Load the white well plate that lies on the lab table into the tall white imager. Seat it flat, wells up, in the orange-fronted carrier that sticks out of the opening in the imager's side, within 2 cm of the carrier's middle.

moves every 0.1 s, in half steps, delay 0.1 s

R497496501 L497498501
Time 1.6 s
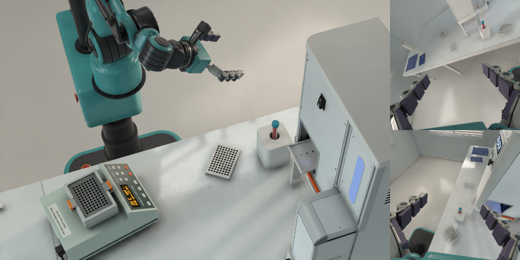C553 R503807542568556547545519413116e410750604 L520808693553562442415537462116e395749679

R497500501 L497500501
R497510501e500512500 L497510501e502514501
R497524501e500528500 L497524501e502528501
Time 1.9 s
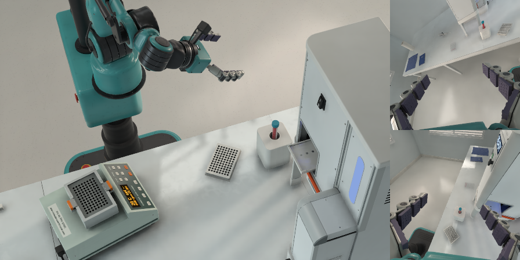C553 R503807542568556547545519413116e410750604 L520808693553562442415537462116e395749679

R497540501e500544500 L497540501e502544501
R497554501e501552498 L497554501e502552501
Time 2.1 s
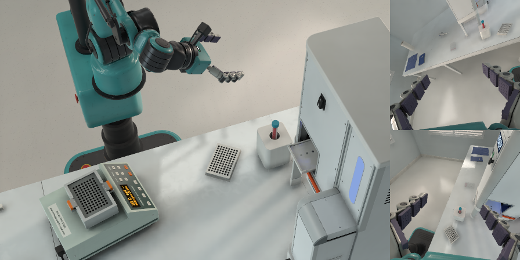C553 R503809542568556547545519413116e410752604 L520810693553562442415537462116e395751680

R496564500e502554496 L497562501e504556502
R496560500e501556498 L496560500e502556501
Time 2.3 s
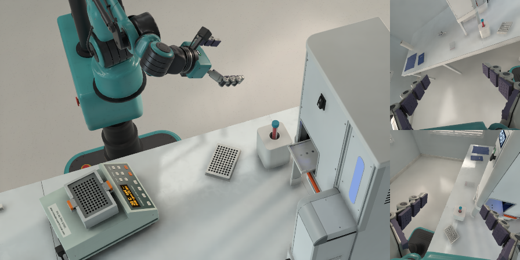C553 R503813543568556547545519413116e410756604 L520814693553562442415537462116e395755680

R496556500e501556498 L496556500e502556501
R497552501e500556500 L496552500e500556500
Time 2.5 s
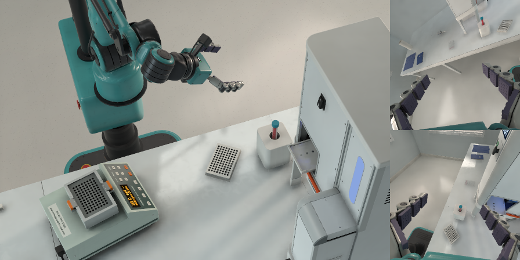C553 R503819542568556547545519413116e410761604 L520819693553562442415537462116e395760680

R497552501e500556500 L497552501e502556501
R497552501e500556500 L497552501e502556501
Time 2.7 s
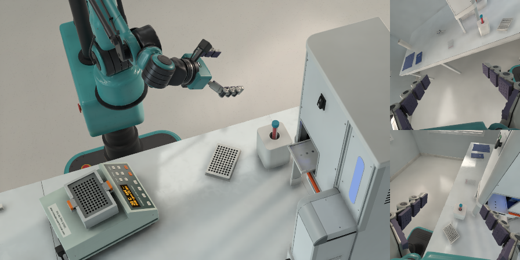C553 R503823542568556547545519413116e410765604 L520824693553562442415537462116e395764680

R497552501e500556500 L497552501e502556501
R497554501e500556500 L497554501e502556501
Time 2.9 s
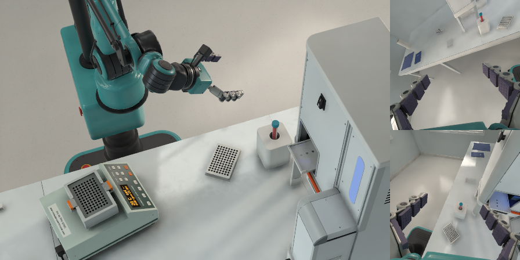C553 R503828543568556547545519413116e410770604 L520829693553562442415537462116e395769680

R497552501e500556500 L497552501e502556501
R497554501e501556498 L497554501e502556501
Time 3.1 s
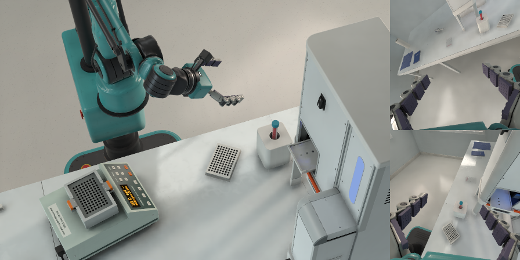C553 R503833543568556547545519413116e410774604 L520833693553562442415537462116e395773680

R497552501e500556500 L497554501e502556501
R497552501e500556500 L497552501e502556501
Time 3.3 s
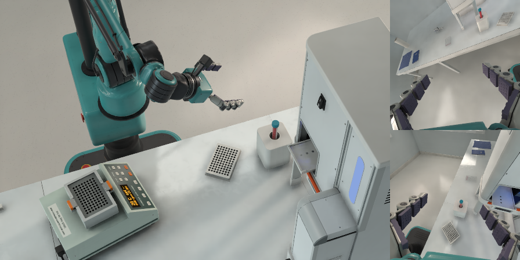C553 R503837543568556547545519413116e410779604 L520838693553562442415537462116e395778680

R496546498e500556500 L497546501e500556500
R496536498e499554502 L497536501e498552499
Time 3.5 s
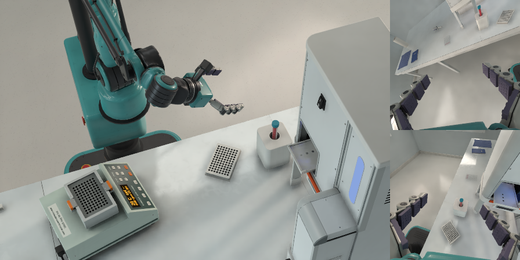C553 R503842543568556547545519413116e410783604 L520843693553562442415537462116e396783680

R496522500e499538502 L498522499e498538499
hold
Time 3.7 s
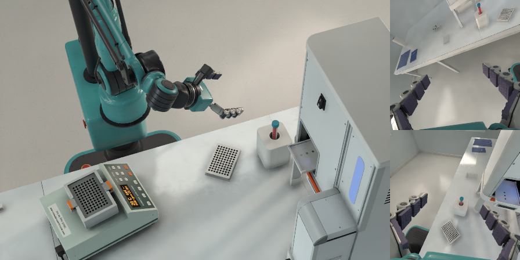C553 R503846542568556547545519413116e410788604 L520846694553562442415537462116e395787680

hold
hold
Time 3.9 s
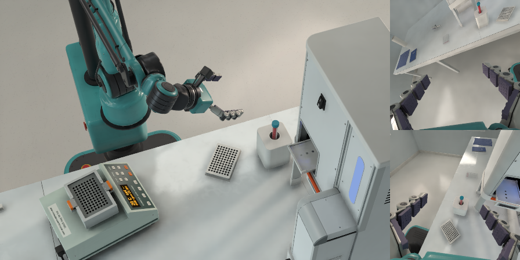C553 R503847542568556547545519413116e410790604 L521847693553562442415537462116e395790679

R497500501500500500484
R497510505494496504500
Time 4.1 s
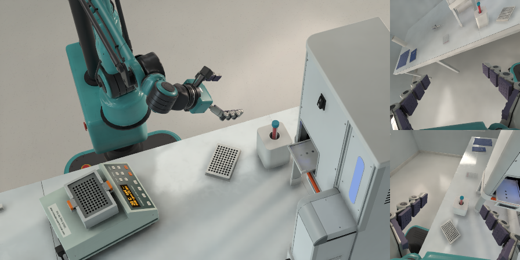C553 R503847543568556547545519413116e410790604 L520848693553562442415537462116e395790679

R498524514487492509500
R495540524478486514500
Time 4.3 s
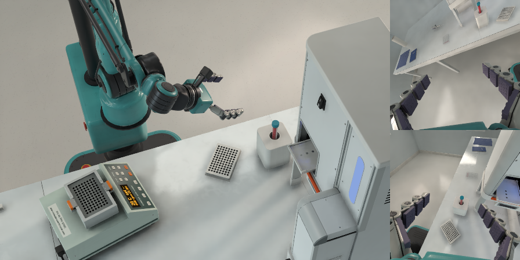C553 R503847543568557547545519413101e410790604 L521848693553562442415537462116e395790680

R494554531471482519500
R494562535467480522500
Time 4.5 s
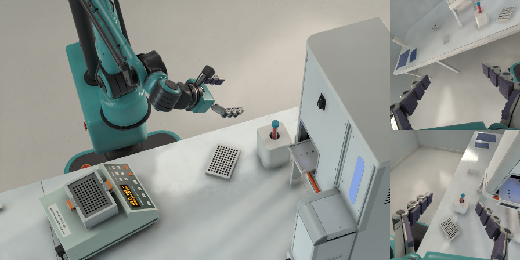C553 R503850544564562546547516413100e409791605 L521848693553562442415537462116e395790680

R493566537465478526500
R493568537464478525500
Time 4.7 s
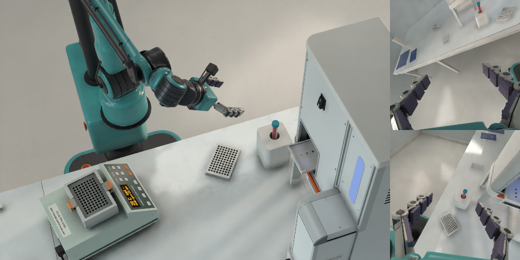C553 R503856547557569544551511415100e407791605 L521848693553562442415537462116e395790679

R492568534464478525500
R493568532464478525500
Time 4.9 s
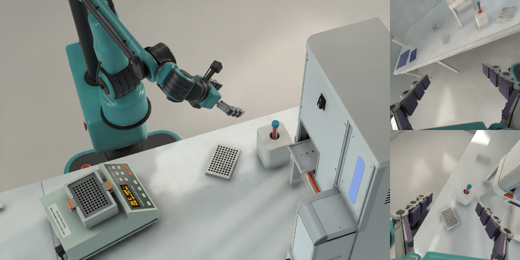C553 R503861550549577540556507417100e405791606 L521848693553562442415537462116e395790679

R493568532464478525500
R496568531464478525500
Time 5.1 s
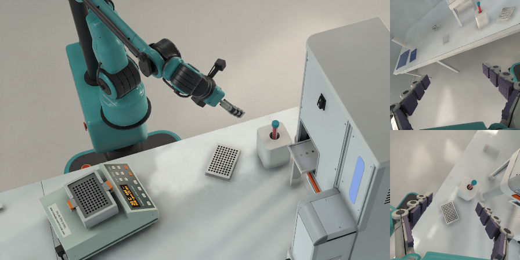C553 R502867553541584534561502421100e403791605 L521848693553562442415537462116e395790679

R496568531464476525500
R497568530464476525500
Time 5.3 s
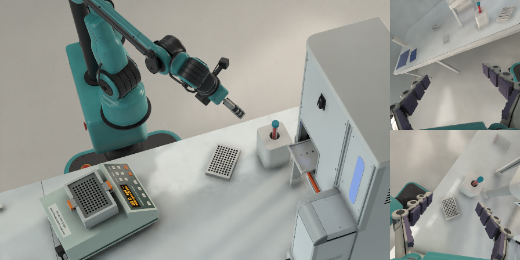C553 R502873556533590528566499425100e401792604 L521848693553562442415537462116e395790679

R495568529464478525500
R496568527465478526500
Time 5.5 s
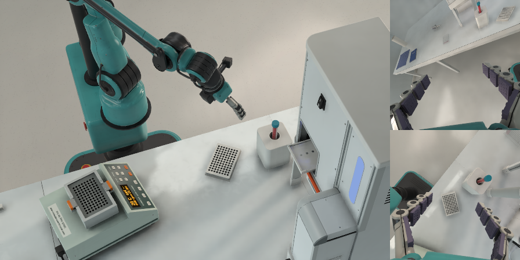C553 R502879558525595520571496430100e401791602 L520848693553562442415537462116e395790679

R496570527465478526500
R497570525465478526500
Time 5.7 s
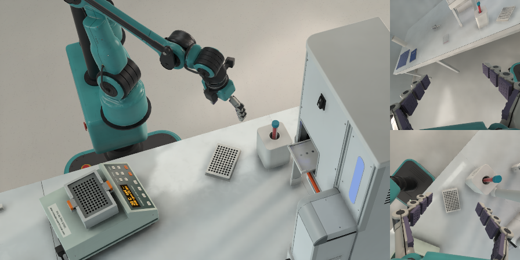C553 R502885560517598511575495435100e401791599 L520848693553562442415537462116e395790679

R498570523464478525500
R498570523464478525500
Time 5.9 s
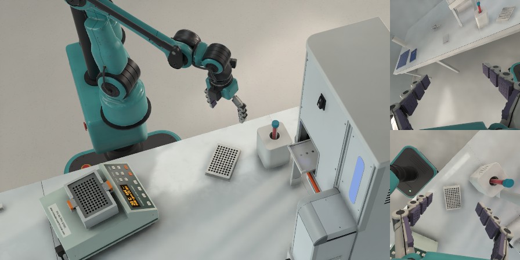C553 R502891563509600502580494440100e404790596 L520848693553562442415537462116e395790679

R497570521464476525500
R498570519466476524500
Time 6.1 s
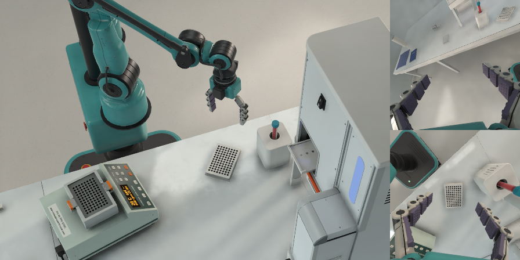C553 R502898564502600492584494446100e409790593 L521848693553562442415537462116e395790679

R498570514466478524500
R497568512466480524500
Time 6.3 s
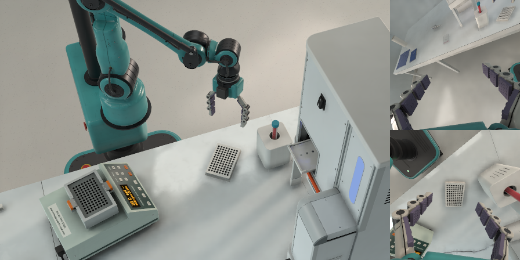C553 R502904566496598482588495453100e416789591 L521848693553562442415537462116e395790679

R497566507469480523500
R498566504476484517500
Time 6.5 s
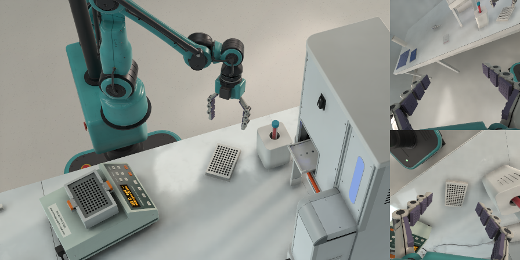C553 R502910567491596472591496458100e425790591 L520848693553562442415537462116e395790679

R499566497485490513500
R499558493
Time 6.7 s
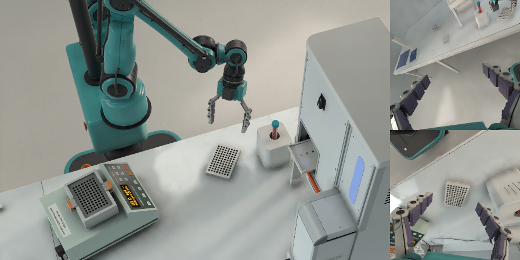C553 R502915567487592463593498464100e435791591 L521848693553562442415537462116e395790679

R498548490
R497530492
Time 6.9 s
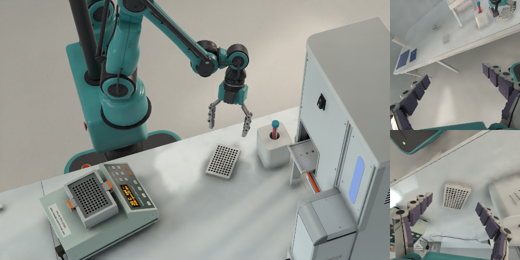C553 R502921567486591460594500465100e442793592 L521848693553562442415537462116e395790679

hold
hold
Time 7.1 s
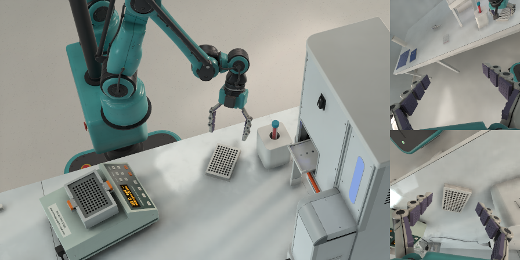C553 R502925566485591460594500465100e446795591 L521848693553562442415537462116e395790679

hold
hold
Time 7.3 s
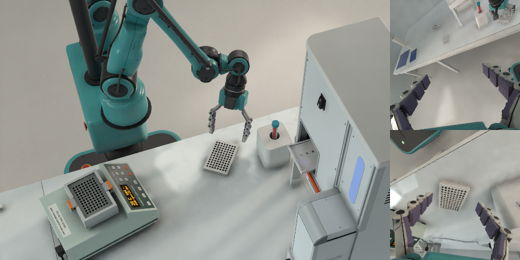C553 R502925566485591460594500465100e447795591 L520848693553562442415537462116e395790679

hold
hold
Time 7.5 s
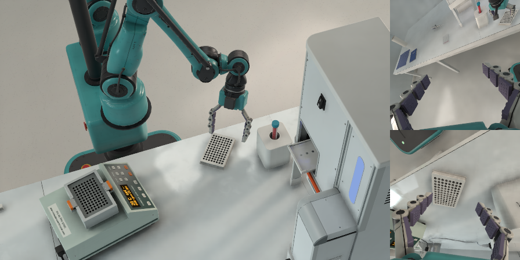C553 R502925566485591461594500465100e447795591 L520848693553562442415537462116e395790679

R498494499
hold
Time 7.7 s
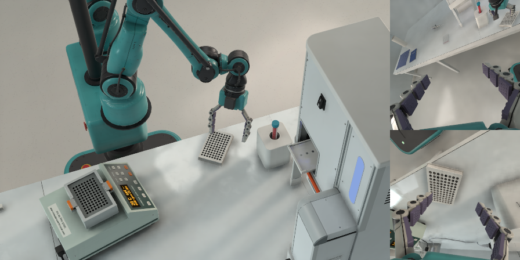C553 R502925566485591461594500465100e447795591 L521848693553562442415537462116e395790679

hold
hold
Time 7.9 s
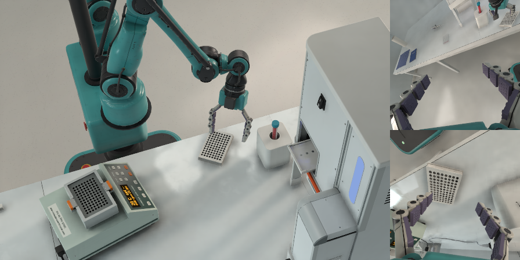C553 R502925566485591461594500465100e447795591 L521848693553562442415537462116e395790679

hold
R490498520
R483502541
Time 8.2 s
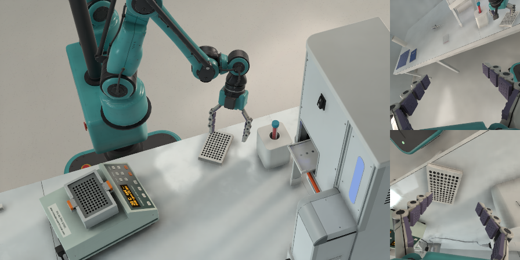C553 R502925566485591461594500465100e447795591 L521848693553562442415537462116e395790679

R474512559
R469526565
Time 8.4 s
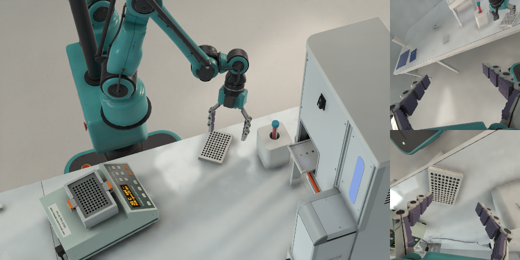C553 R501925568485591461594500465100e446794592 L521848693553562442415537462116e395790679

R473540547
R477548524500502500500
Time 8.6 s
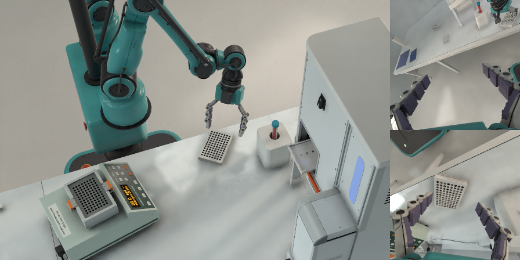C553 R499927574485591460594500465100e447795594 L520848693553562442415537462116e395790679

R486544502
R490534493
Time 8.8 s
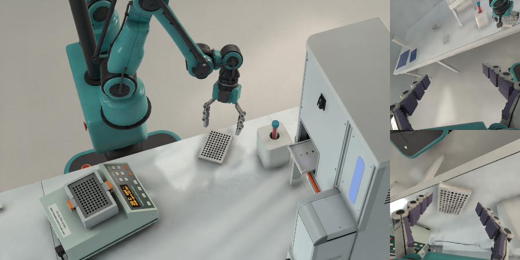C553 R497931577486590460594500465100e451796596 L520848694553562442415537462116e395790679

R495518493
R495508496
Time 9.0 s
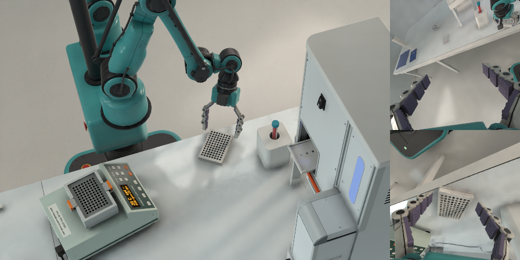C553 R496934576485590460594500465100e455798596 L521848693553562442415537462116e395790679

hold
hold
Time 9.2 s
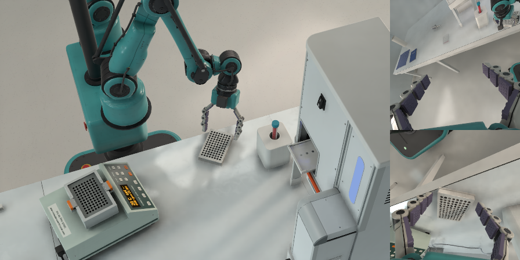C553 R496936576485591460594500465100e456799596 L521848693553562442415537462116e395790679

hold
R498496499500500500460
R498496499500500500460
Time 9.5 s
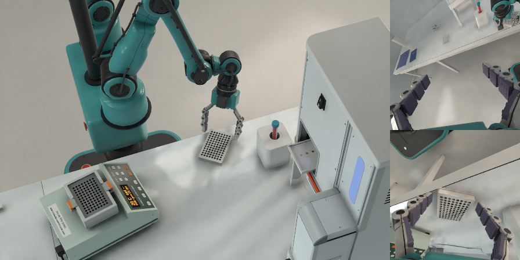C553 R496936576485591460594500465100e457799596 L520848693553562442415537462116e395790679

R498496499500500500460
R498498499501500498460
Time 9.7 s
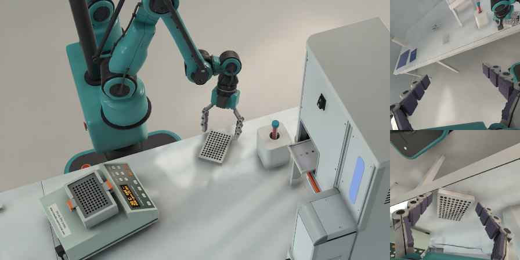C553 R496936576485591460594500465096e457799596 L521848693553562442415537462116e395790679

R497498501501500498460
R497498501500500500490
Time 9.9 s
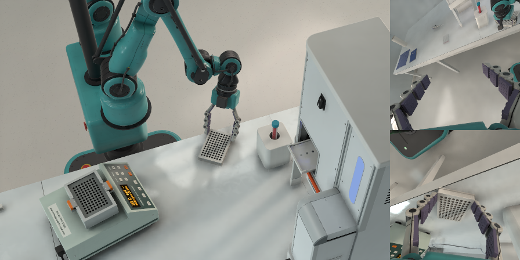C553 R496936576485591460594500465081e456799596 L520848693553562442415537462116e395790679

R498494499500500500490
R501474494500500500490
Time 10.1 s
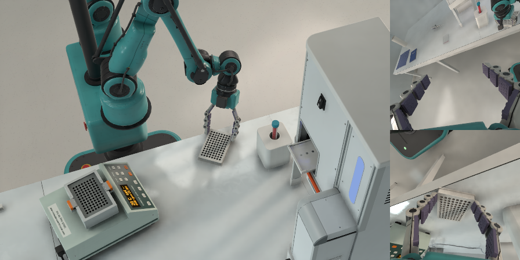C553 R495936576485591460594500465080e456799596 L520848693553562442415537462116e395790679

R501450485500498500500
R502432472500488500500 L496496500
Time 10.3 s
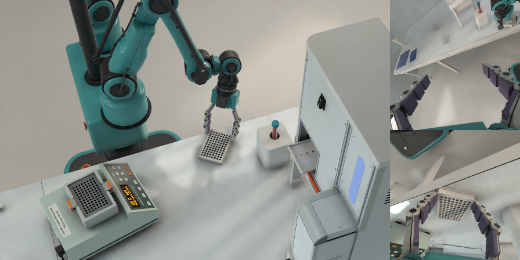C553 R496935576485591460594500465080e455798596 L521848693553562442415537462116e395790679

R502426459500474500500
R506432450498462499500
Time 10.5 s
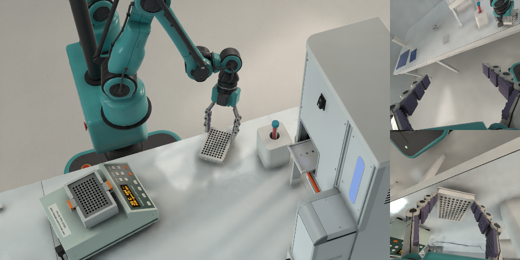C553 R496930574485591461594500466080e449796594 L521848693552562442415537462116e395790679

R507438444498454499500
R509444440499450497500
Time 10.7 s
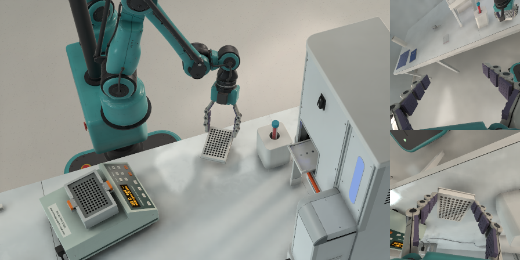C553 R496924570489591460597501475080e441793593 L520848693553562442415537462116e395790679

R510446438498450499500
R509450435496450498500
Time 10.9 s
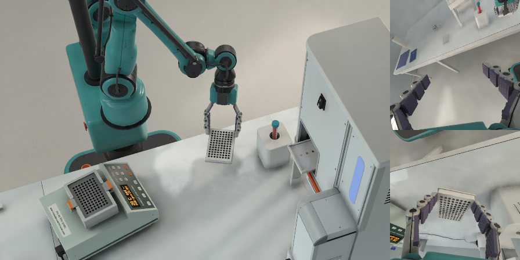C553 R497919565495591459599500489080e433791591 L520848693553562442415537462116e395790679

R510452434496450498500
R510454434496448498500
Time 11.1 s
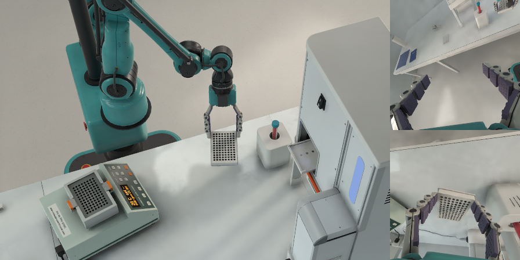C553 R498915560501591459600500503080e426790591 L520848693553562442415537462116e395790679

R511454432498448499500
R511456432498448499500
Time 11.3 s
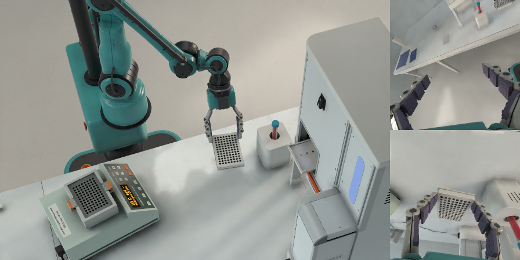C553 R499912555507591459599500517080e419789591 L520848693553562442415537462116e395790679

R511456432498450499500
R511458432497450496500
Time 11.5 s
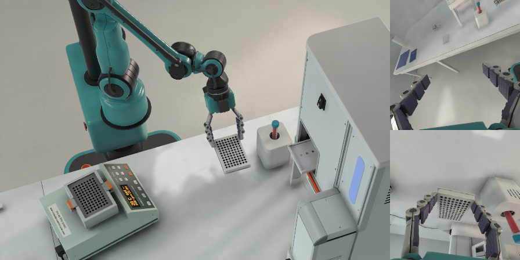C553 R500908549513591461595500532080e414789592 L520848693553562442415537462116e395790679

R511458432497450496500
R511458432496450498500
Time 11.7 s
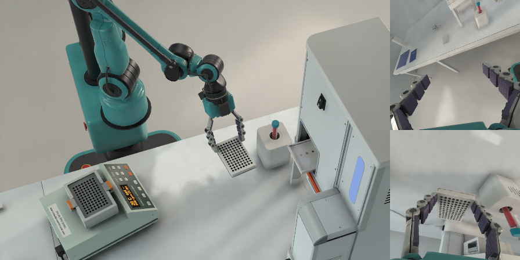C553 R501905544519591463589500545080e410790594 L520848693553562442415537462116e395790679

R511458432498450499500
R511460432498450499500
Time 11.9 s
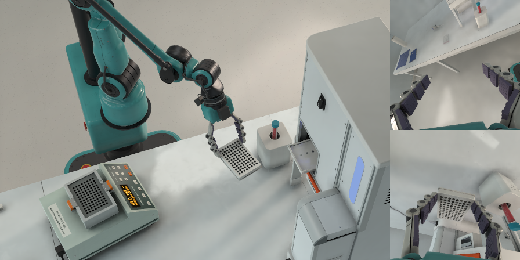C553 R502902538525591466582499557080e407790596 L520848693553562442415537462116e395790679

R511460432498450499500
R511460432498450499500
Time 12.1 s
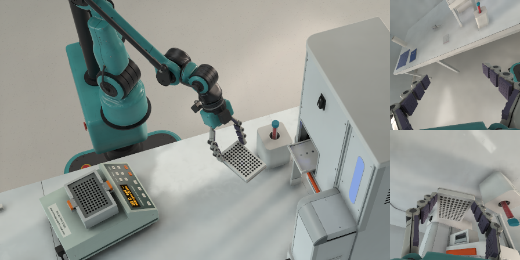C553 R503899533529591470573499569080e407790597 L520848693553562442415537462116e395790679

R511458432498450499500
R511458432498450499500
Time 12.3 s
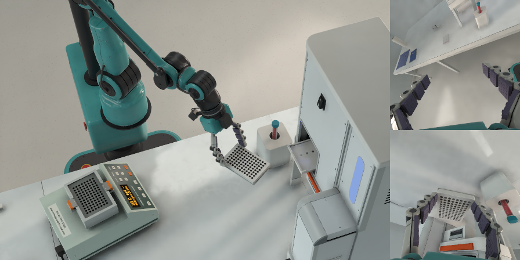C553 R504896527533591475562499578080e409790597 L520848693553562442415537462116e395790679

R511458432498450499500
R512456433498450499500
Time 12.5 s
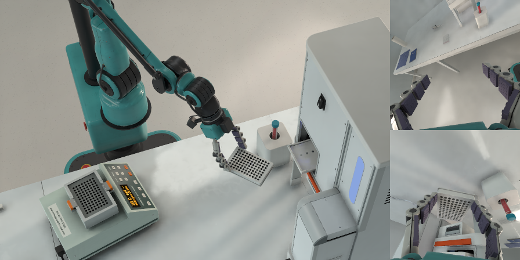C553 R505893522537591480550499586080e411790596 L520848693553562442415537462116e395790679

R510456434498450499500
R511454436498450499500
